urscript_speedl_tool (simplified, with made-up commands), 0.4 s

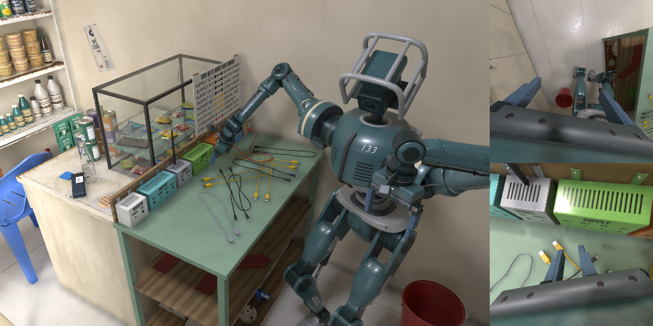R -134 925 1502, -47 88 7, 14 0 99, 27. L 370 626 742, 0 100 0, -58 0 82, 110. Base. Camera 1800, 1 53 85, 100 -2 0

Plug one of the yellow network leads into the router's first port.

right: speedl(in_tool([-0.051, -0.127, 0.013, 0.48, -0.12, -0.90]), a=5)
right: rq_move(193)
left: speedl(in_tool([0.000, 0.000, 0.000, 0.00, 0.00, 0.00]), a=5)
left: rq_move(0)
set_base([0.000, 0.000, 0.000])
